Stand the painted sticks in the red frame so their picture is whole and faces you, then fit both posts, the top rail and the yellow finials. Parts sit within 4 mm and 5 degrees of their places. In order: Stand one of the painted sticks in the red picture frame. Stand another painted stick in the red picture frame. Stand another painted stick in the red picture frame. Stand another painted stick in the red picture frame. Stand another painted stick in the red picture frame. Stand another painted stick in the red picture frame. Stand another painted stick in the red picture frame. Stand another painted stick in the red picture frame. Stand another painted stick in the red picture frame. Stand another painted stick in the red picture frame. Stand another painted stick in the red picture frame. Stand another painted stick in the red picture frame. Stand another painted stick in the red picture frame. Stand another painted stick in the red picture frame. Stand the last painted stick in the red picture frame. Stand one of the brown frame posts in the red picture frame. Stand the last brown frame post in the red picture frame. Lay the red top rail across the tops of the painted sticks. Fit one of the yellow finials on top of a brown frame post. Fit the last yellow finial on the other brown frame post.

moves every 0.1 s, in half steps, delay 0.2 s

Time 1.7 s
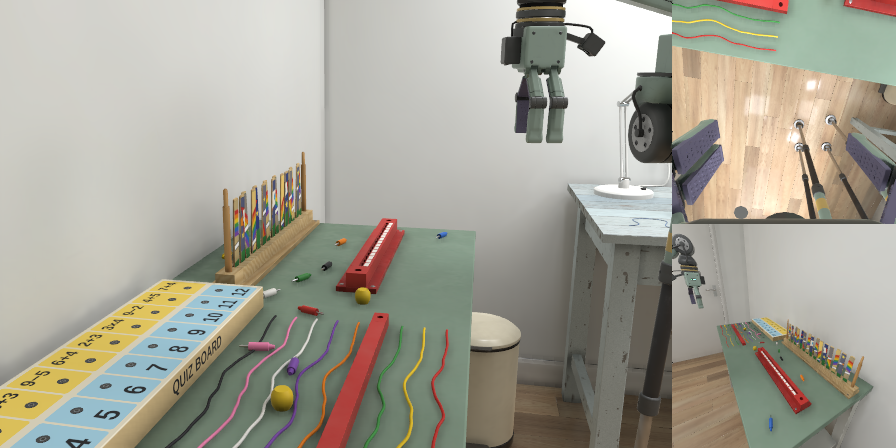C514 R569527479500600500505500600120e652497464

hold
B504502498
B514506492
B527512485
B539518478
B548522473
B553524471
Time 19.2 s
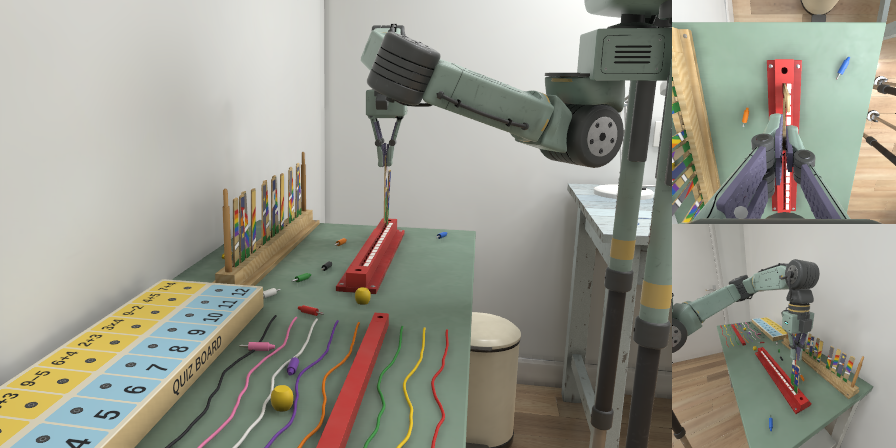C514 R528552606500600500598500478002e527503516

R503530503
R502534501501498503500
R504528500502498505500
R507522499502500505500
R505512498
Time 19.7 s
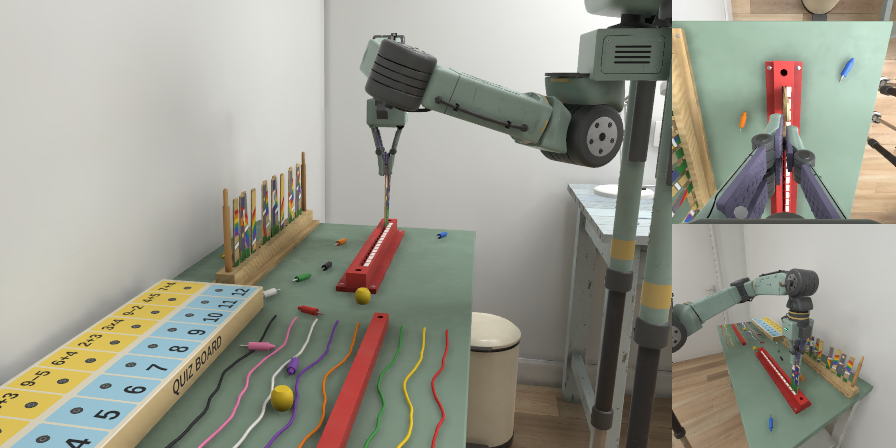C514 R528557606499600500598501479002e526506516

hold
R500500500
hold
R500500500500500500510
R500500500500500500509
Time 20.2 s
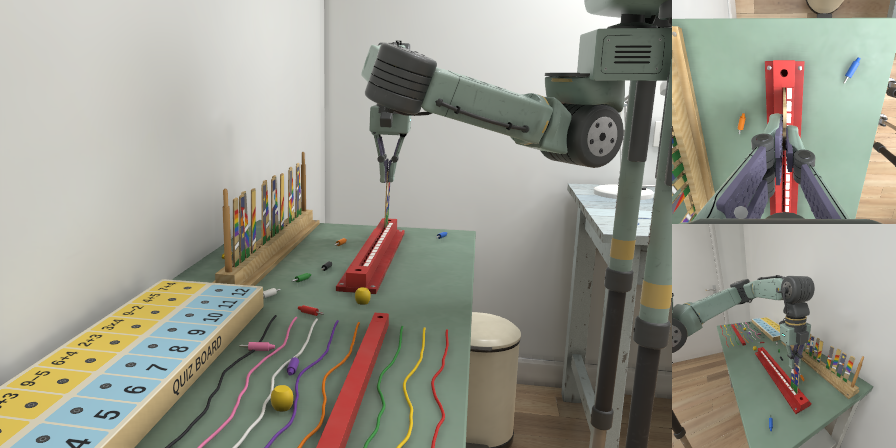C514 R529560606497600501598503479002e526507515

hold
hold
R500498500500500500510e503492499
R500484500
R498470499
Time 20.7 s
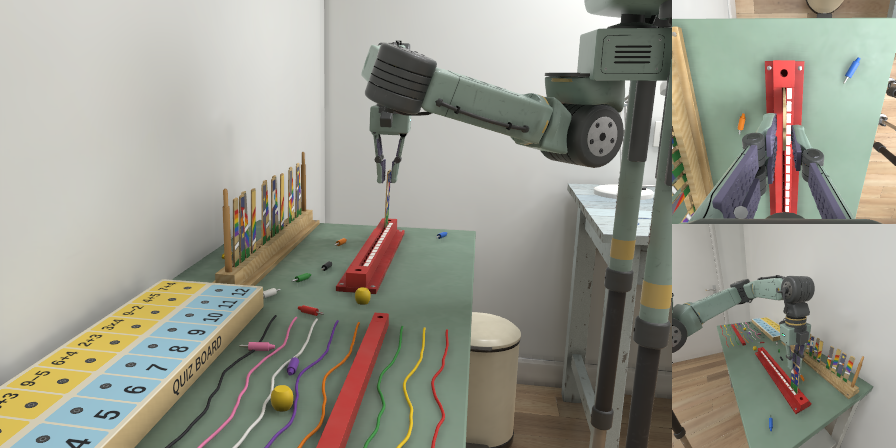C514 R529560606497600501598503479015e526507515

R493456497
R483454494
R457468484e507490490
R430488475498500499500e506502483
R413498469e503510484
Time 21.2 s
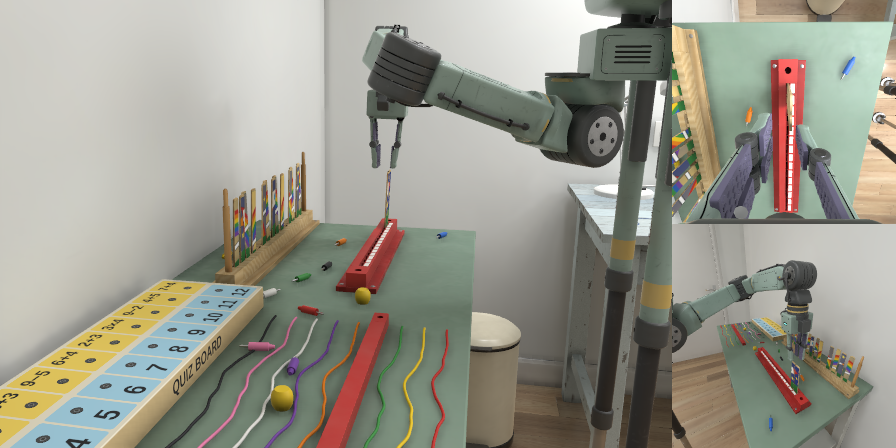C514 R526551605497600501598503479025e527504515

R405500467e500516485
R401500466501500498500e499516488
R403500466e497512497
R403500466e497508503
R401500466e494508508
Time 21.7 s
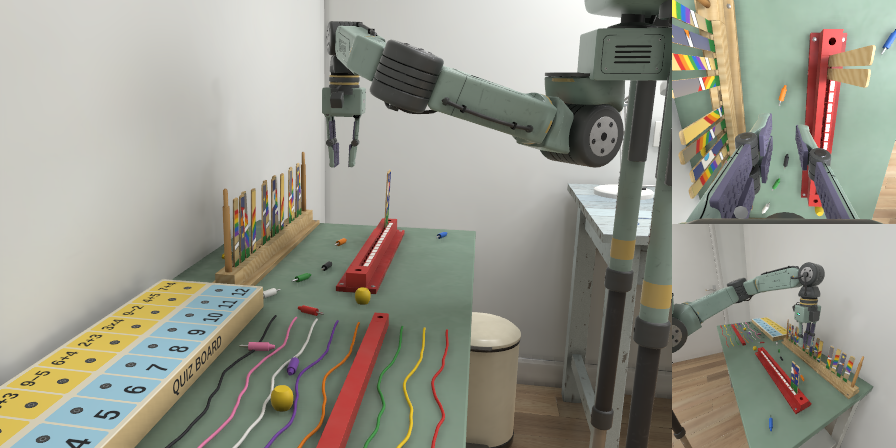C514 R502550597499600501598501479025e528506511

R401500466498500499500e492506516
R407500468e492502523
R414502471
R428508476
R454528485
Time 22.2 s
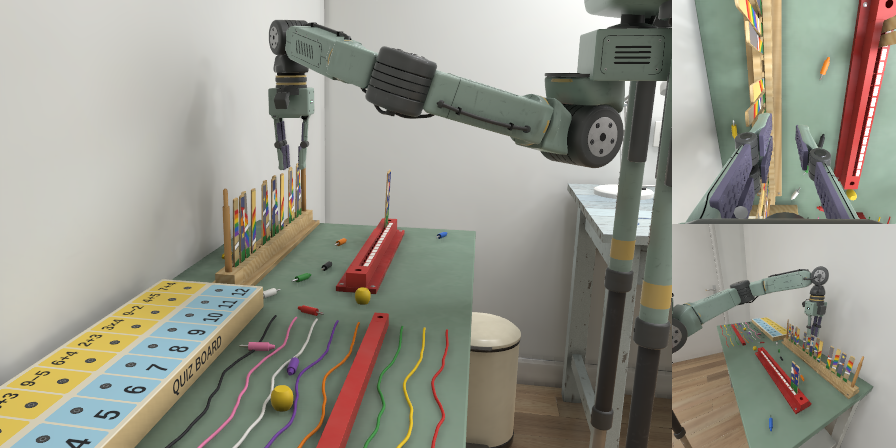C514 R476550588501600500598499479025e526508514

R475544493
R492544498
R497538501
R500520500
R500508500
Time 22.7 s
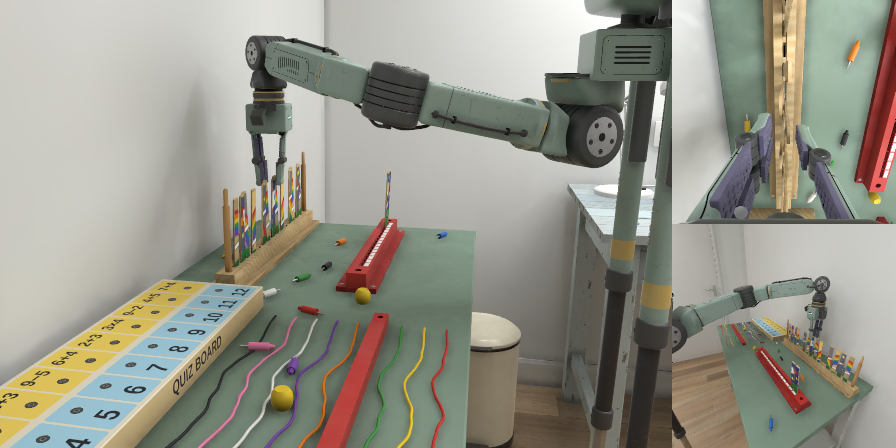C514 R467558585500600500598500478025e524513516

hold
hold
R500498500500500500475
hold
hold
hold
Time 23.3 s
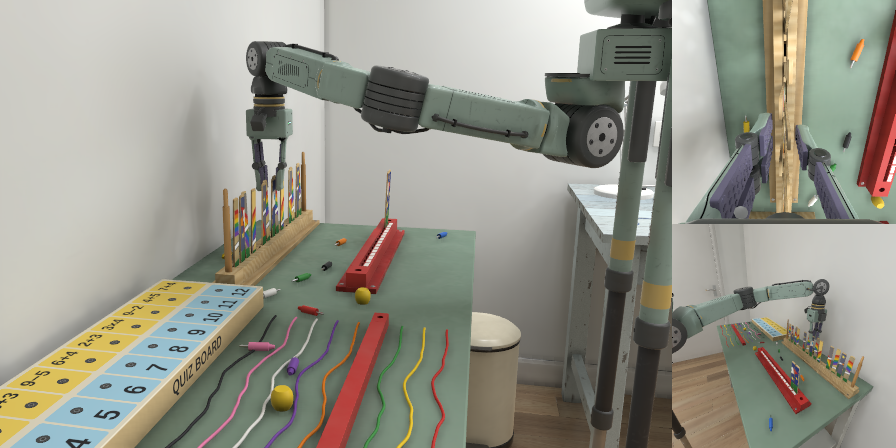C514 R467560584500600500598500479022e524515516

hold
hold
hold
hold
R500492500e501488503
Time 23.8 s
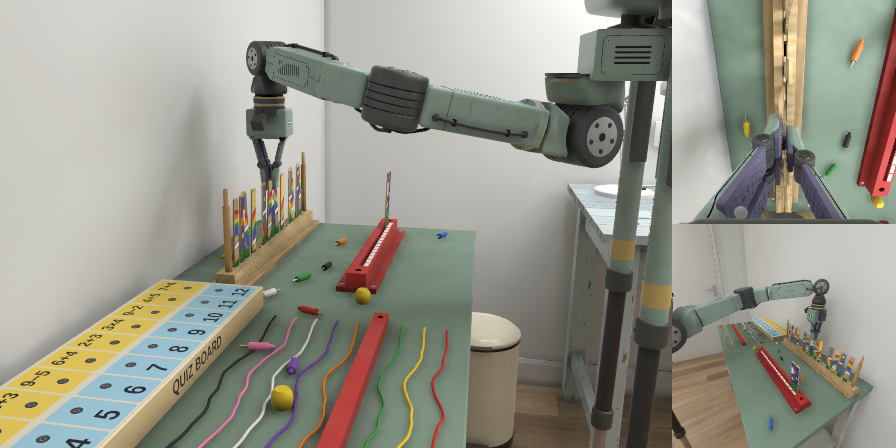C514 R467560584500600500598500479002e524515516

R500476500
R504460502
R511450501
R530456501
R560478503e513484471
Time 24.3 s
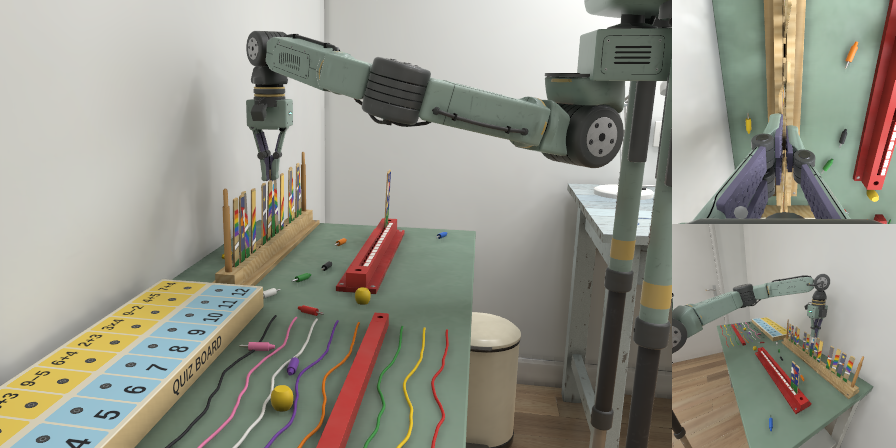C514 R467554585500600500598500479002e524512517

R585496512e518486462
R600502522
R601502529
R604504532e506496487
R606506533e505492494
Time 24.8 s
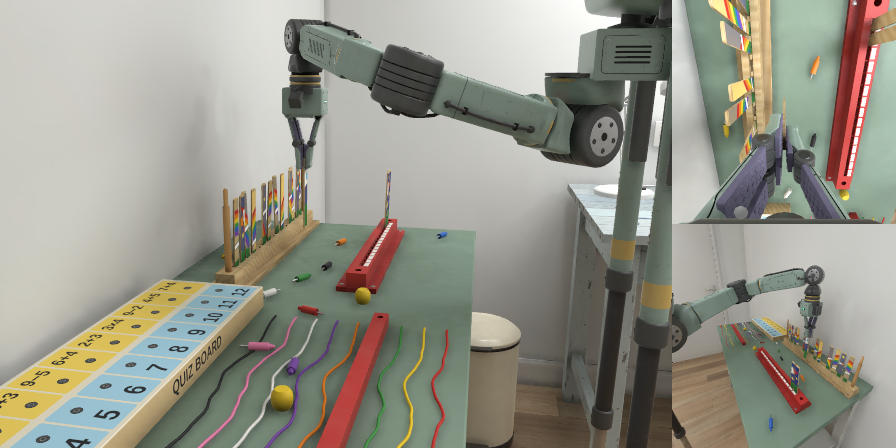C514 R487550588499600500598501479002e528508510

R604504532e503492499
R601504533e499494506
R603504534e499488513
R586504529e499488513
R561502519e499490513
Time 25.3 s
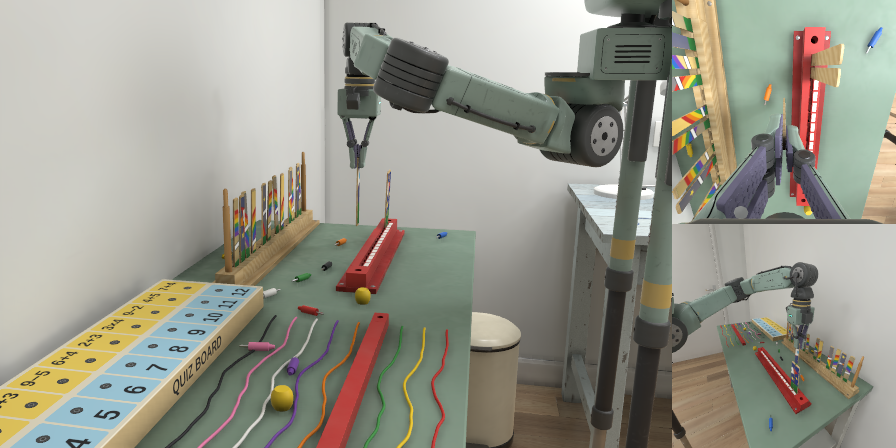C514 R515551597499600500598501479002e529506508

R536502512
hold
hold
R500500500
hold
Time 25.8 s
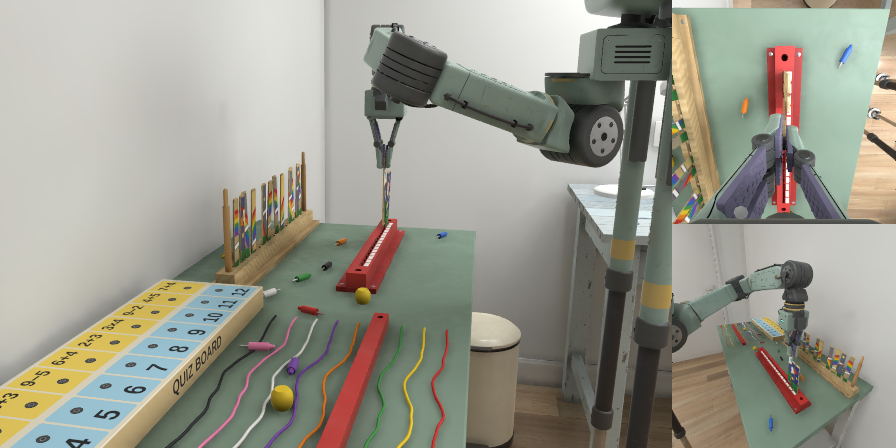C514 R527552600500600500598500479002e529504511

hold
R499510502
R500522504
R503530503
R504532502501500503500
R504530500502500505500
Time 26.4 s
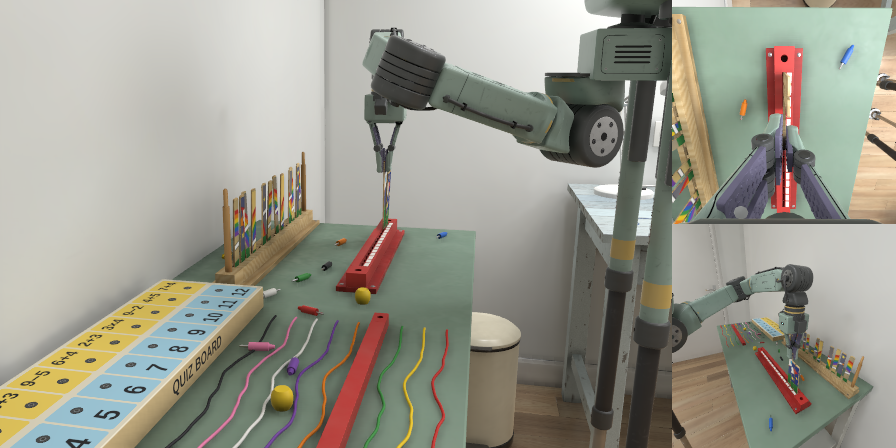C514 R527555601500600500598500479002e528505511

R505524498
R504512500501500503500
R503504499
hold
hold
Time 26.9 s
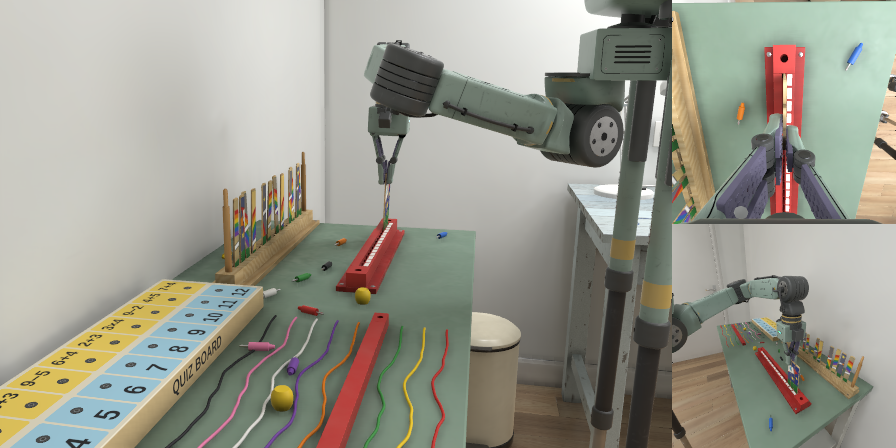C514 R528560601497600501598504479002e528508510

R500502500500500500510
R500502500500500500509
hold
hold
hold
hold
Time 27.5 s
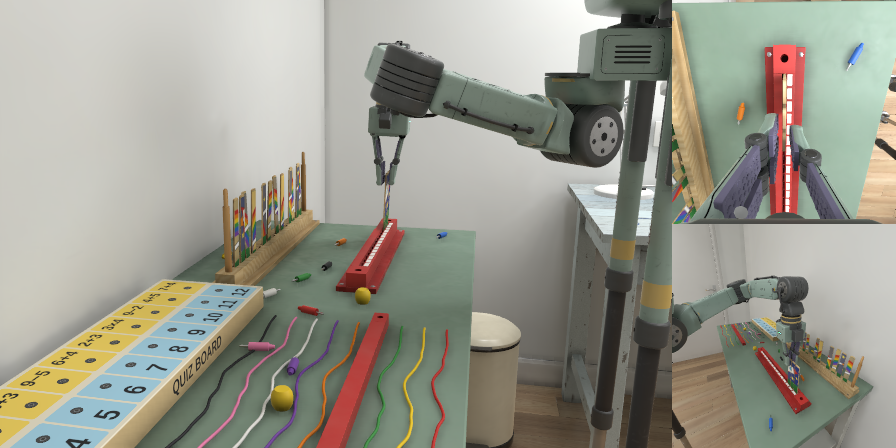C514 R528561601496600501598504479015e528508510

R500490500500500500510
R500474500e505482503
R497462497e509474500
R489452491
R471460476
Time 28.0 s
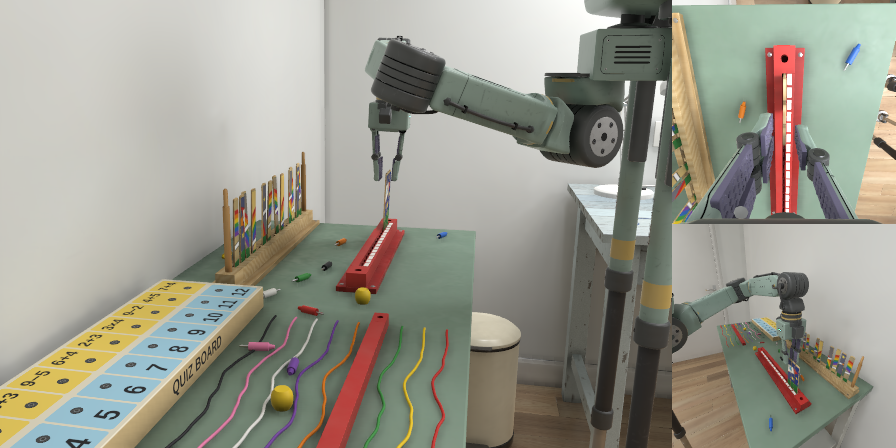C514 R528557600496600501598504479025e528506510

R448480456499500497500
R433496440
R424500432e520516452
R418500429e521512455
R418500429e518514462
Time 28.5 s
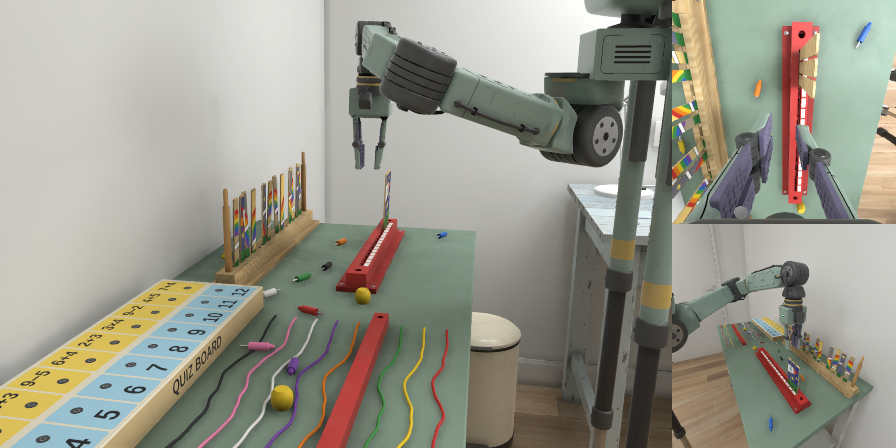C514 R516550590498600501598502479025e531506503

R420500430498500499500e513514471
R417500427e514512475
R418500429e515494481
R419500432500500500500e517478486
R420498430e510484493
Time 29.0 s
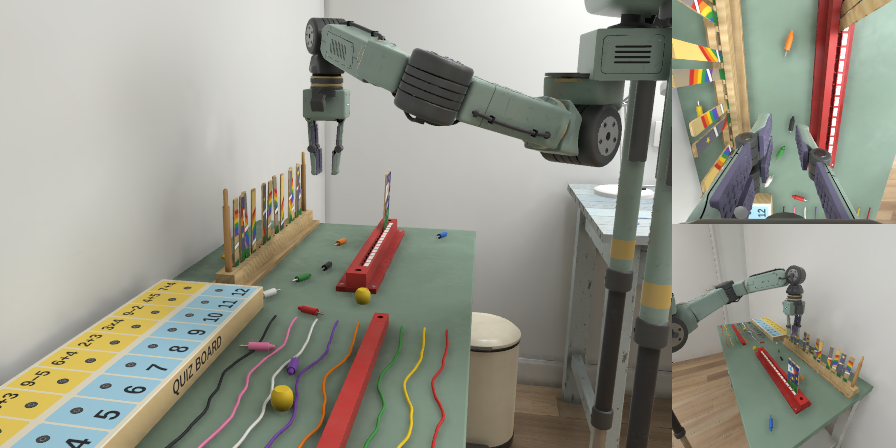C514 R493550571499600501598501478025e536510493

R418498429e501500498
R416498428e494506504
R420500430498500499500e491506511
R424502434e488504516
R431504444e486504520
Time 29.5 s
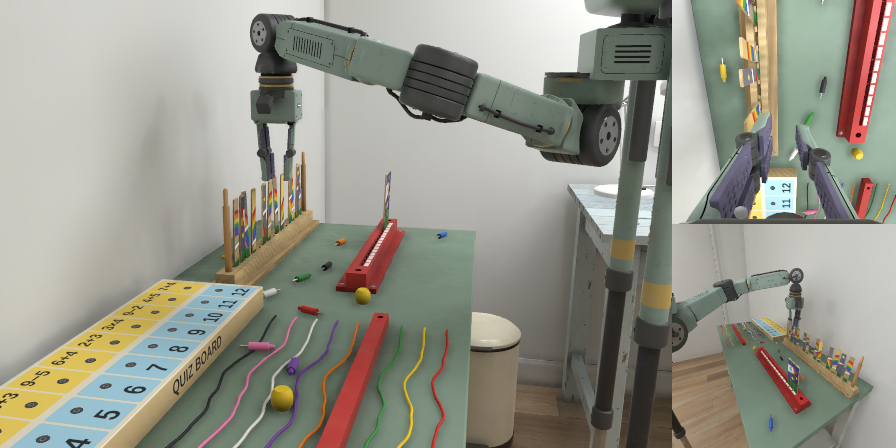C514 R471550551500600501598500478025e537508492

R446514455
R468534474
R484546491
R495546497
R499530502
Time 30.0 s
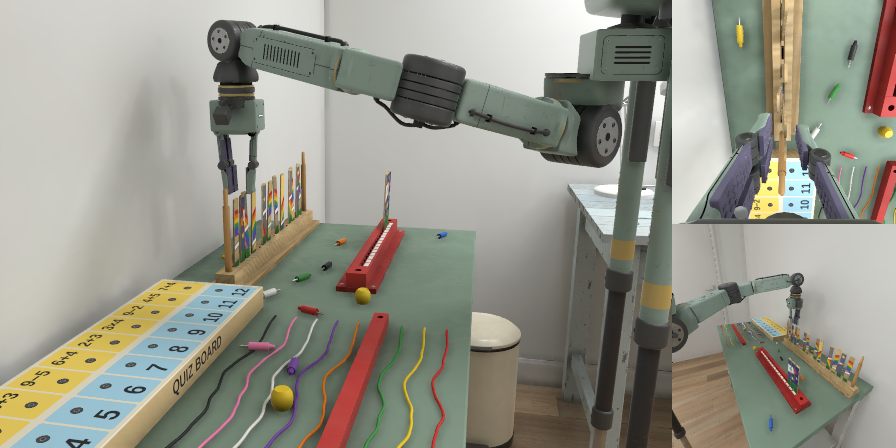C514 R457555539501600500598499478025e534511496

hold
R501502503
R500500500
hold
R500500500500500500475
hold
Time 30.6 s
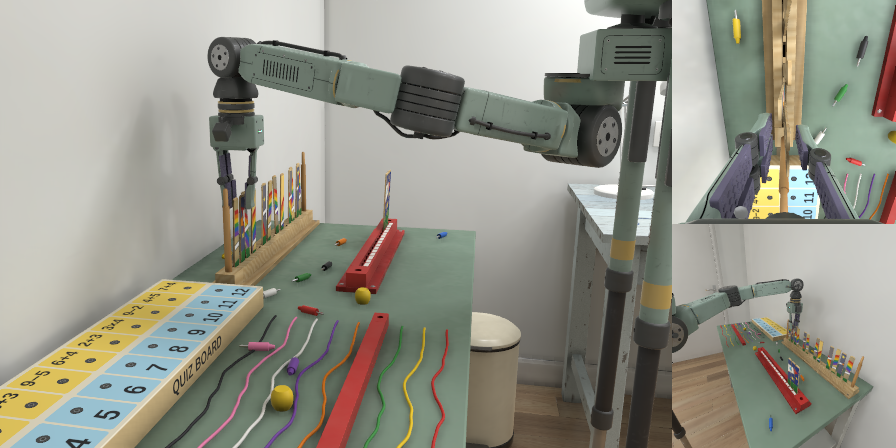C514 R457560539500600500598500478025e534515494

hold
hold
hold
hold
hold
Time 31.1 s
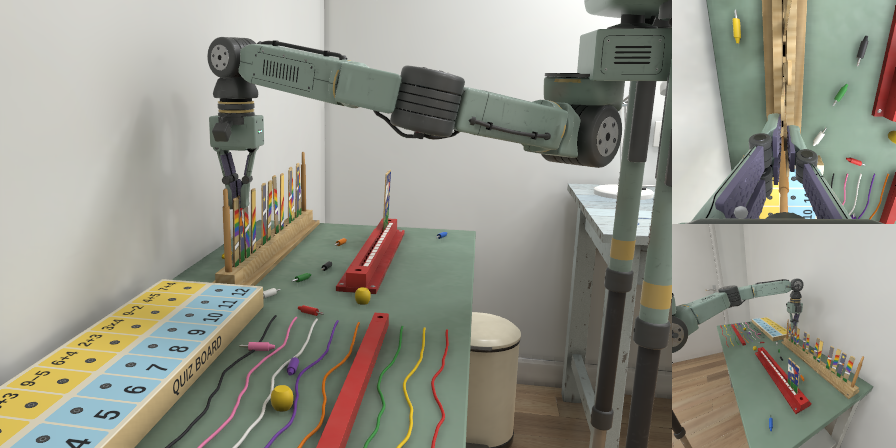C514 R457560539500600500598500478003e534515494

hold
R500490500
R500472500e499480506
R504458500e502472505
R513452500e506474501
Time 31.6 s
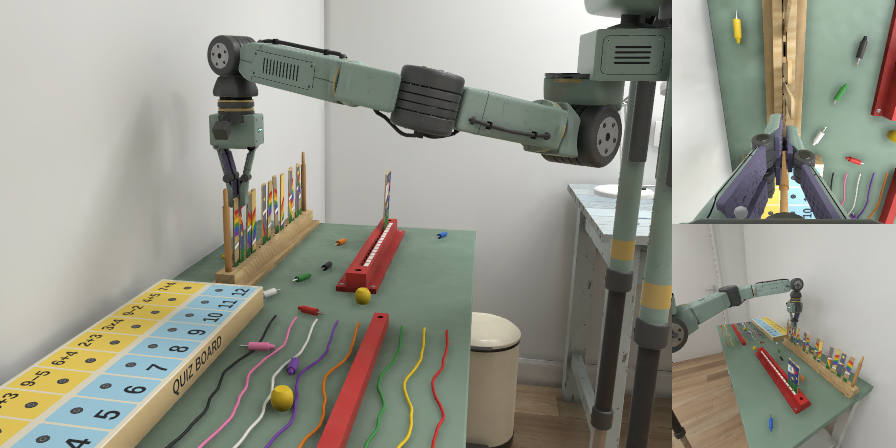C514 R457559539500600500598500478002e534515494

R533458504e516480485
R561478515e527488466
R580494532e528494462
R586502557e521496474
R585504574e511494490
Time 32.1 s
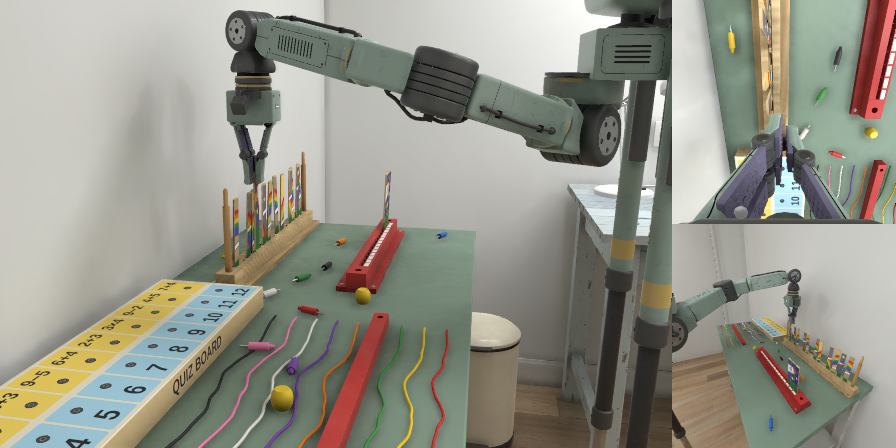C514 R466549541499600500598501478002e538509491

R584504580e502494501
R583504578e498496504
R583502578e496492509
R584502580e492486516
R584504580e487488523
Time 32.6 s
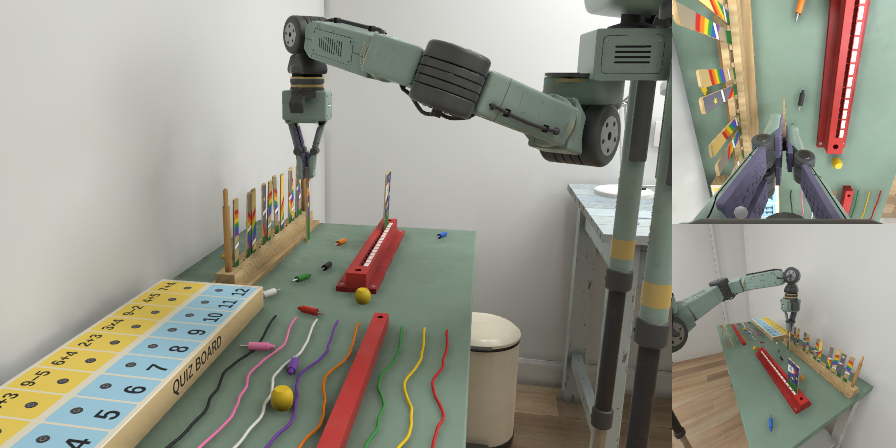C514 R489550561499600500598501478002e541507488

R583504578e483490527
R581504577e482486534
R580502579e479482541
R579502576e478482547
R568502567e480486544
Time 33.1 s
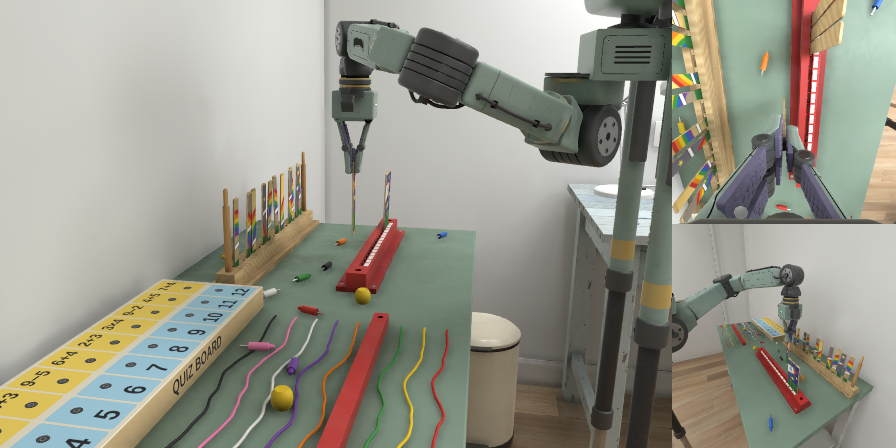C514 R512551582499600500598500478002e537503495

R551502548e486490535
R528500526e493492519
R511500509e497498507
hold
R500502500
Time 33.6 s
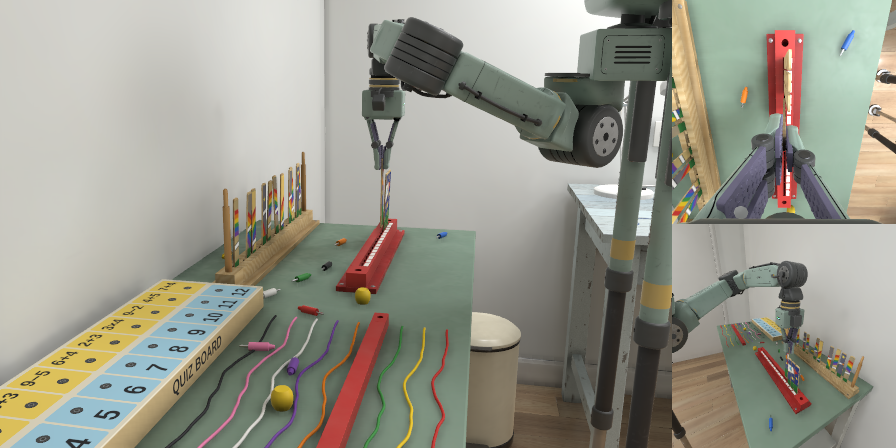C514 R525551594500600500598500478002e533499505

hold
R499506502
R498514504
R500524504
R504532502501500503500
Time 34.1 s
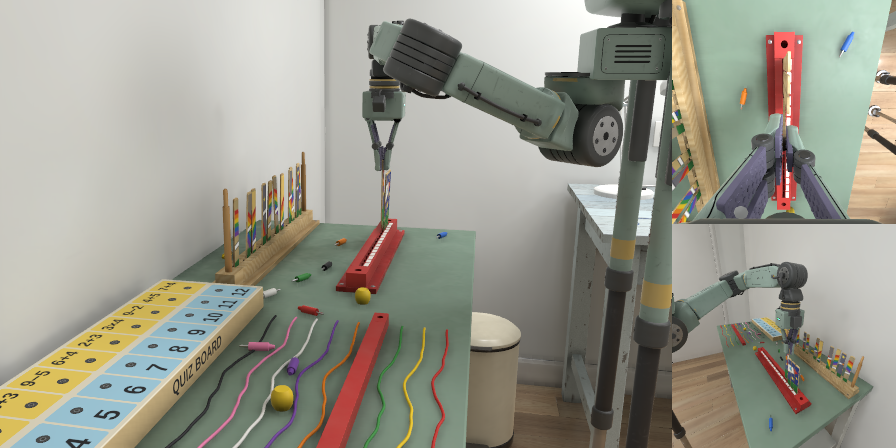C514 R525552595500600500598500478002e533499505

R504532500
R505526498502500505500
R505518498
hold
hold
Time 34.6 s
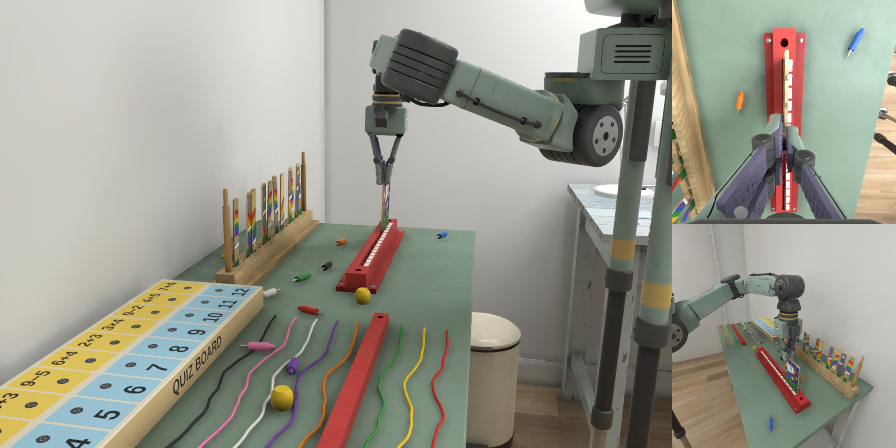C514 R526560595497600501598503478002e532503504

hold
R500500500500500500510
R500500500500500500509
hold
hold
hold
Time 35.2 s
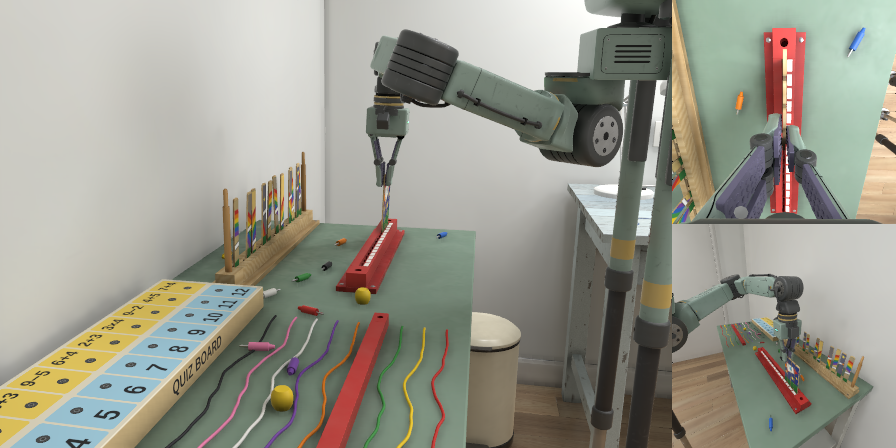C514 R527560595497600501598503478008e532503504

hold
R500490500500500500510e505486503
R500474500
R497460503
R487454509
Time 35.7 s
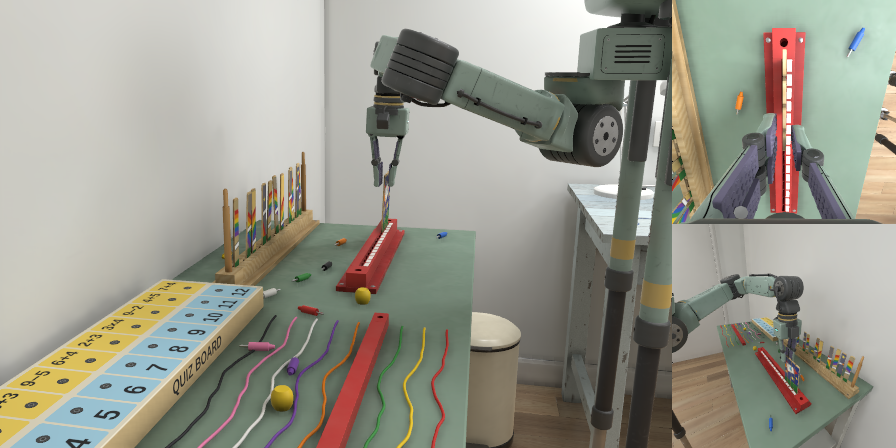C514 R527560595497600501598503478016e532502504

R468462523
R441482541e482492549
R422496554499500497500
R412500561
R412500563e473510578
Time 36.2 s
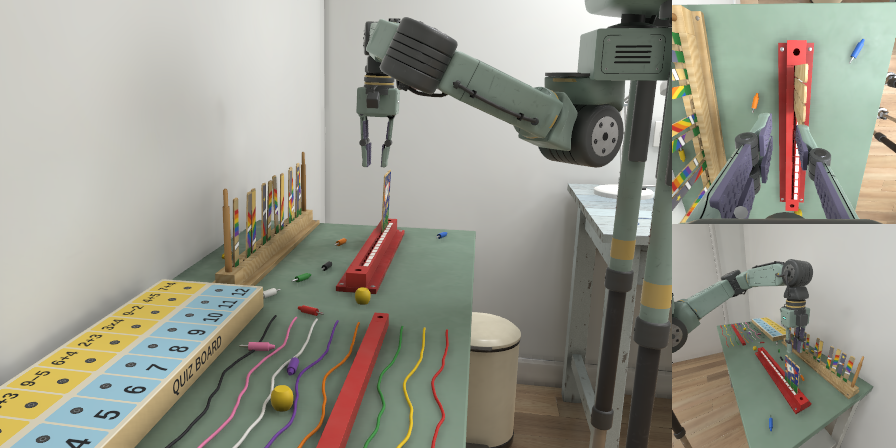C514 R519550600497600501598503478025e531498510

R409500564500500500500e478508582
R409500564e480510587
R409502564500500500500e484512592
R412502561
R419502557
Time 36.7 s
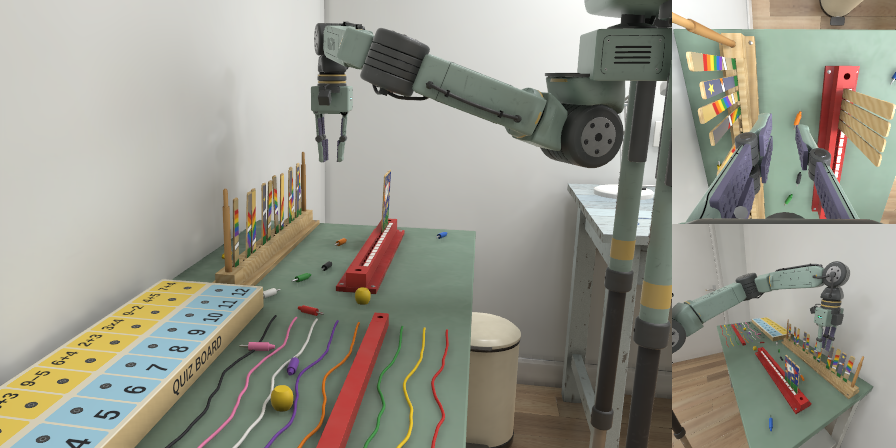C514 R496550617500600500598500478025e524501531

R435516545
R461538526499500502500
R482548511
R494544504e495516496
R499530502502500501500e497508492
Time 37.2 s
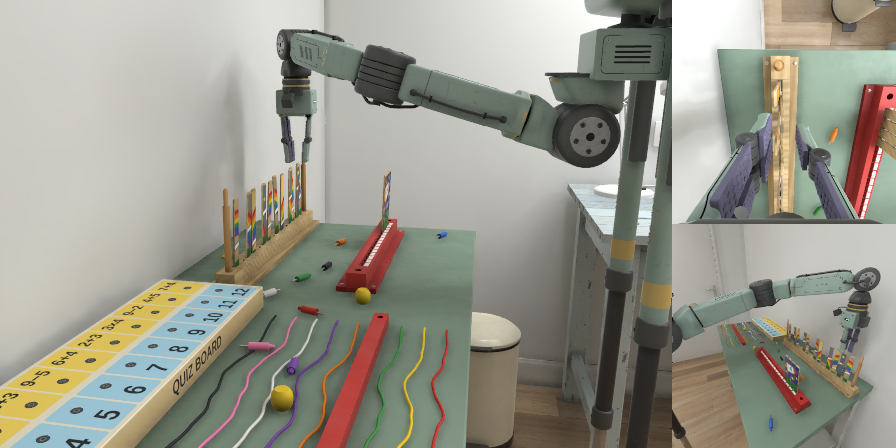C514 R478554630501600500598499479025e522507553

R500514500
hold
hold
hold
R500500500500500500475
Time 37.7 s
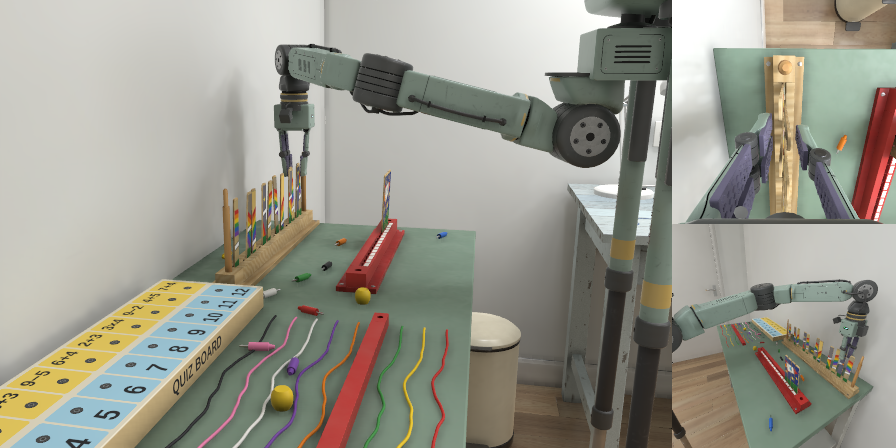C514 R477560630500600500598500478025e521510552

hold
hold
hold
hold
hold
hold
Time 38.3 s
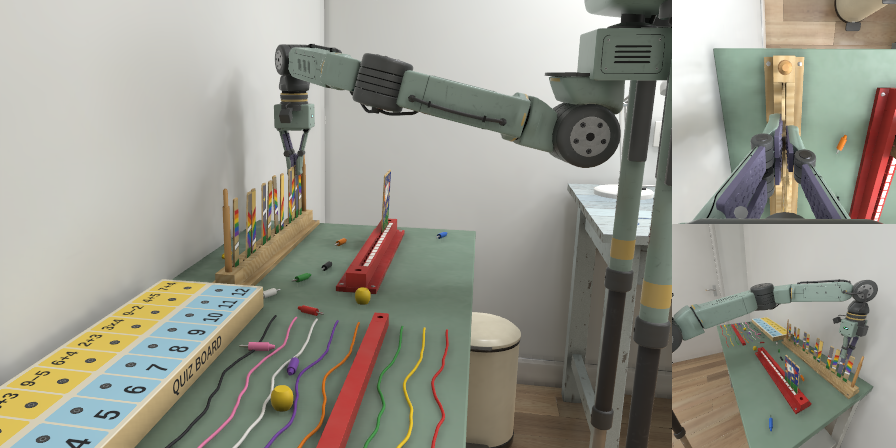C514 R477560630500600500598500478003e521510552

hold
R500490500
R500474500
R504458500
R511450496
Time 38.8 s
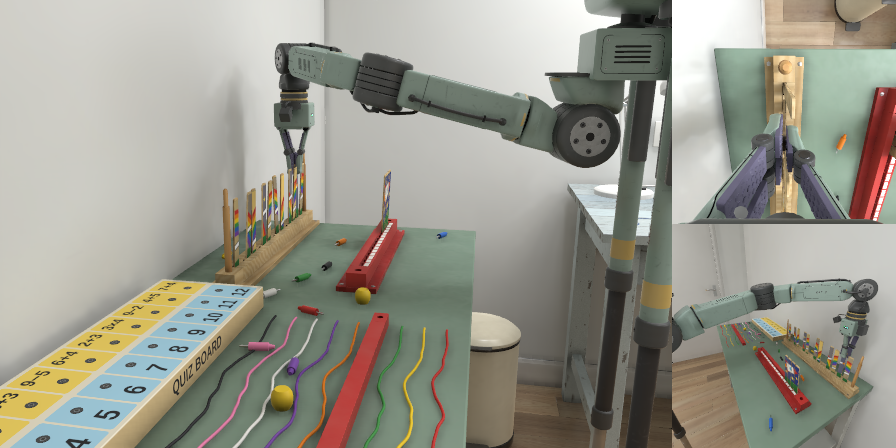C514 R477559630500600500598500479002e521510552

R529458485
R555478466e504476438
R570492444e506476410
R574498426e509484399
R573502419e514488398
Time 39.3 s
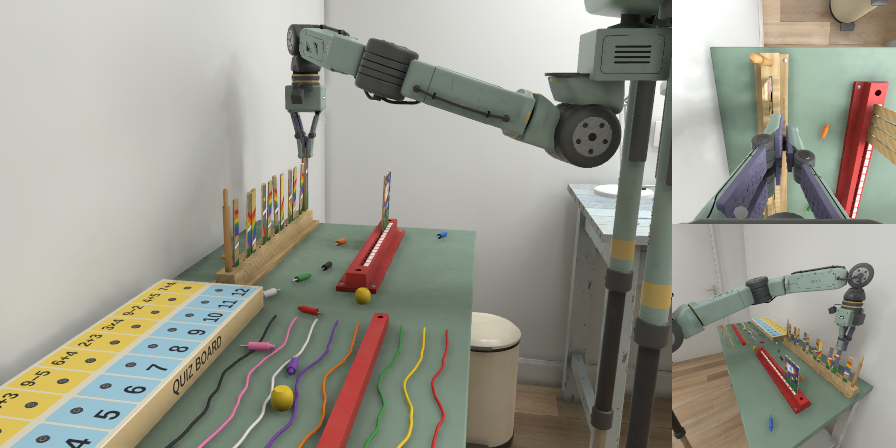C514 R485550625499600500598501478002e523504546

R575502413
R575502413
R573502413e532494402
R574504422e536492413
R583506430e537496420
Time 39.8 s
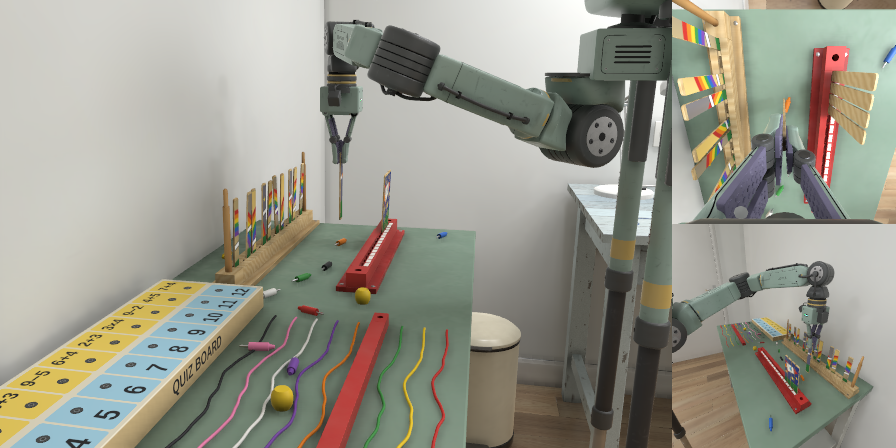C514 R505550603499600501598501478002e527501518

R576508449e529502443
R559508472e519500463
R536506488
R517502497
R504500500500500500500
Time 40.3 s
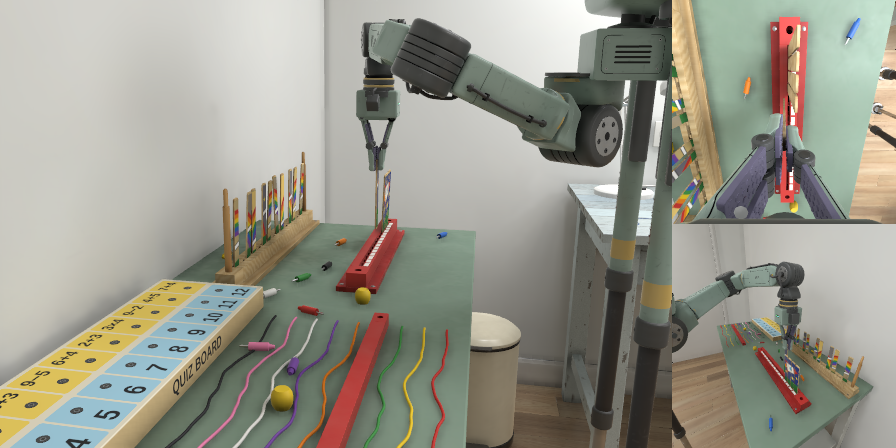C514 R523551589500600500598500478002e535500500

hold
hold
R499510502
R498522504
R500530504
R504534502501500503500
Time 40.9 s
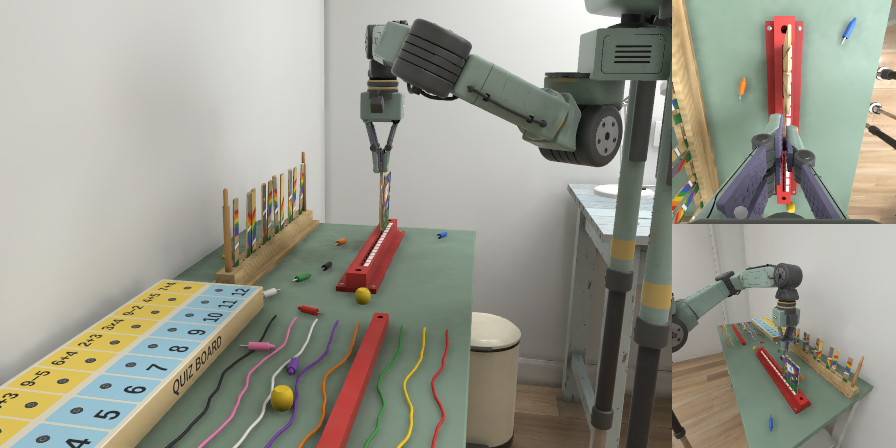C514 R524553589500600500598500478002e536500500

R507530499502500505500
R507524499502500505500
hold
hold
R500500500
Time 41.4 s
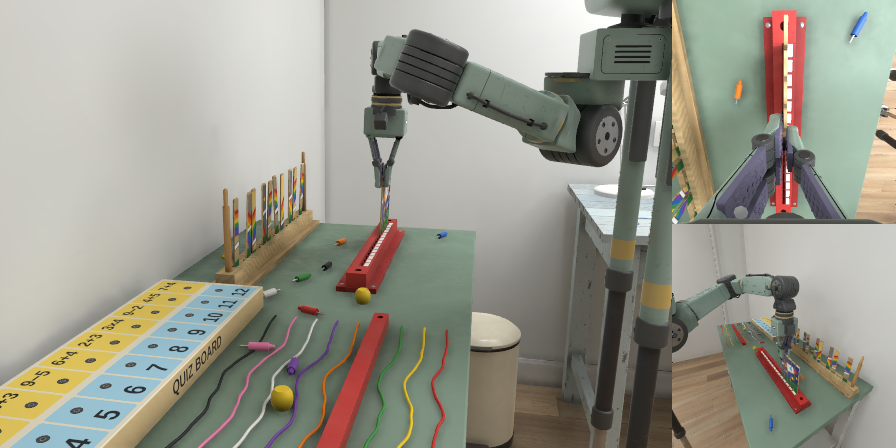C514 R525560589497600501598503479002e535503499

hold
R500500500500500500510
R500500500500500500509
hold
hold
R500498500500500500510
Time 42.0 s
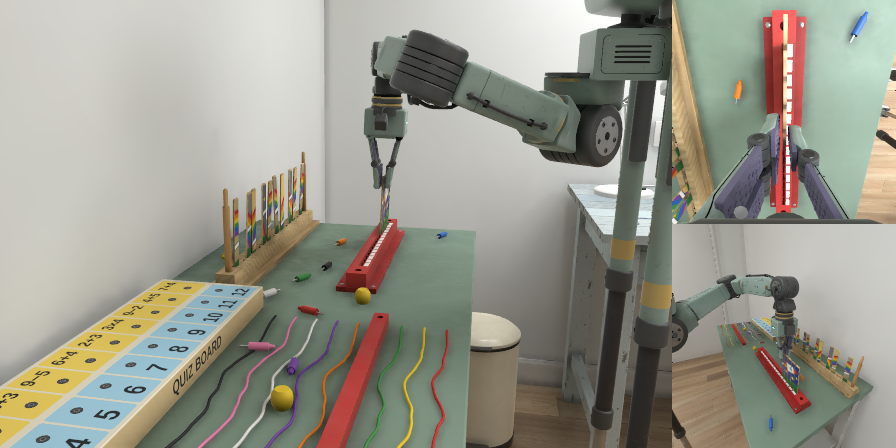C514 R525561589497600501598503479012e535503499

R500486500e506484501
R498470499e508480502
R493456497
R483454494
R458470485
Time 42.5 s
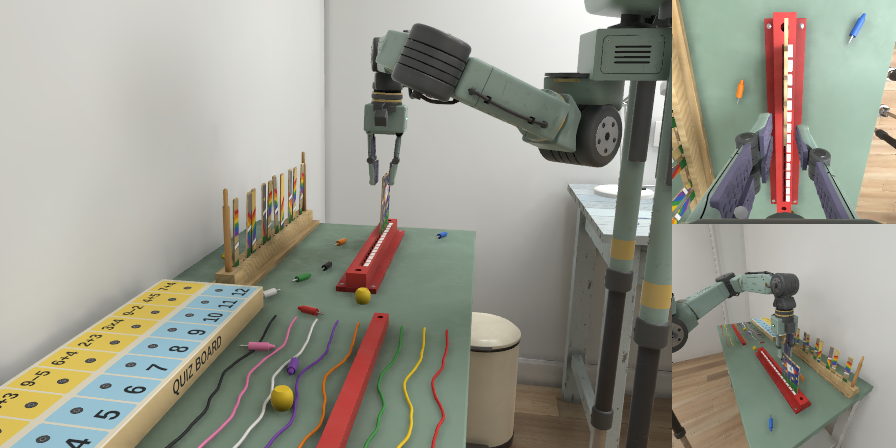C514 R525557589497600501598503478025e536501499

R431486477e501506494
R412496471e498512495
R406500470498500499500e496510500
R402500468e491514505
R404500469500500500500e490514508
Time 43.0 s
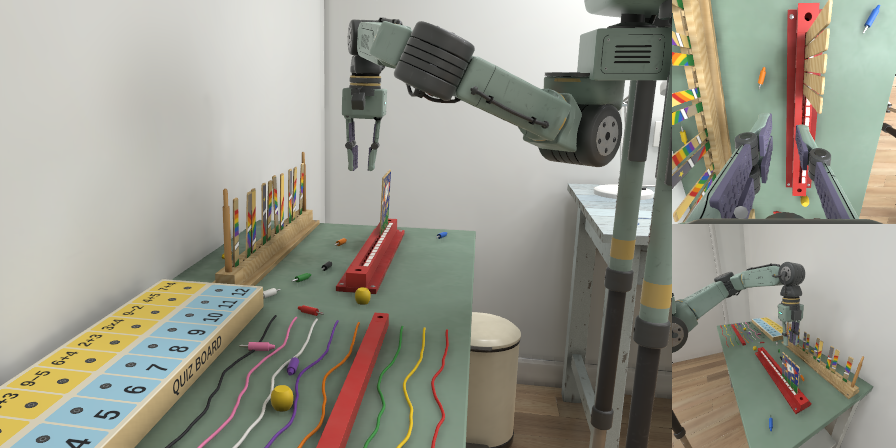C514 R511550585498600501598503478025e536501498

R404500469500500500500e487512514
R404500469e485510519
R404500469500500500500e485506524
R404500469
R413502473498500499500
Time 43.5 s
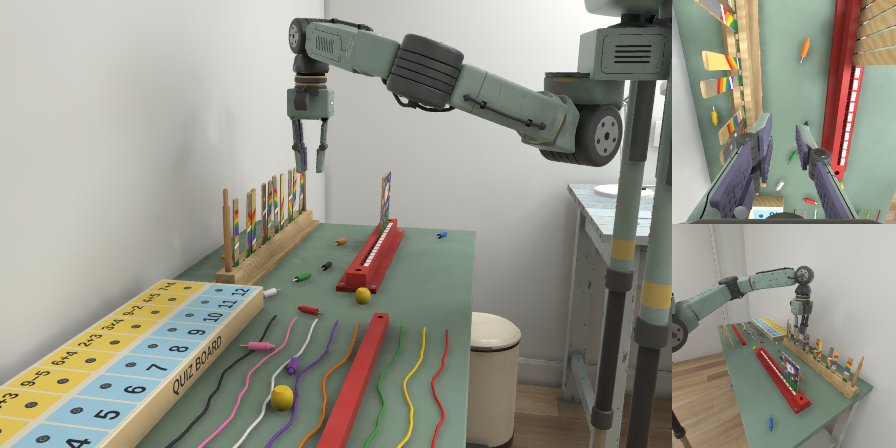C514 R485550576499600501598501478025e533505501

R425510476
R451528486
R477544494
R492546498e499516493
R498536499
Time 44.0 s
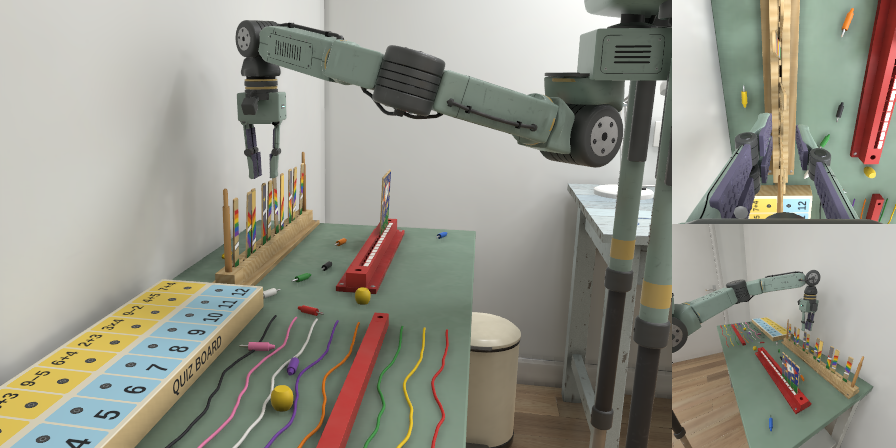C514 R464553570501600500598499479025e528509508

R502520501
hold
hold
hold
hold
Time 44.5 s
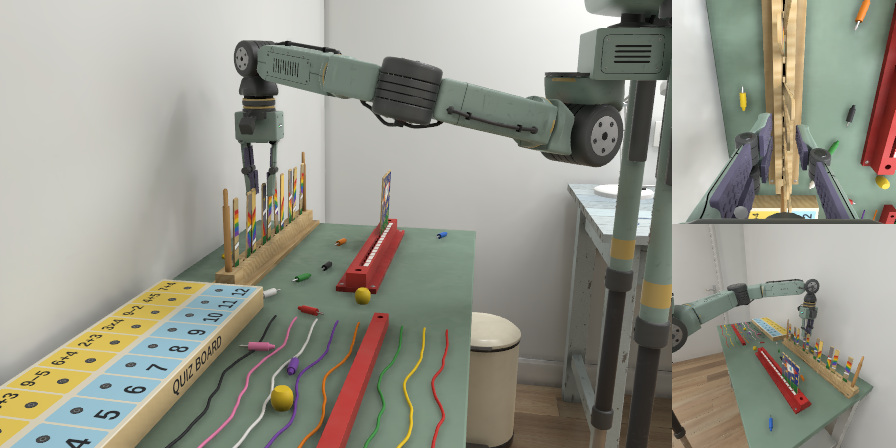C514 R463560569500600500598500478025e528512507

R500500500500500500475
hold
hold
hold
hold
hold
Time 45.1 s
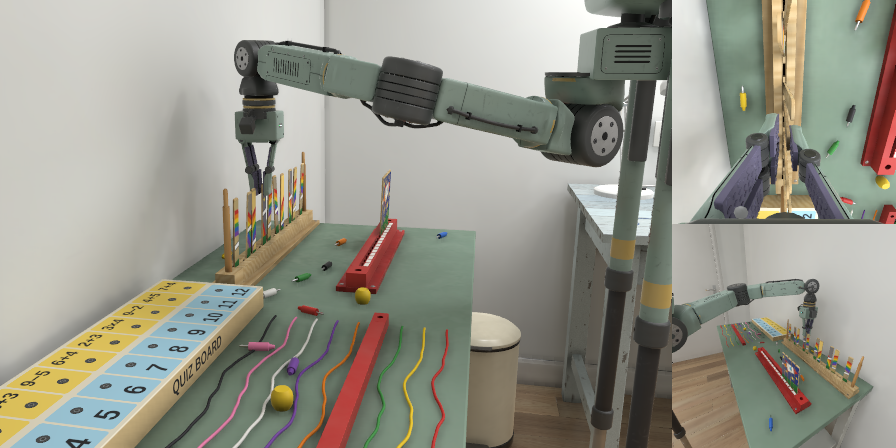C514 R463560569500600500598500478006e528512507

hold
hold
R500498500
R500484500
R500466500
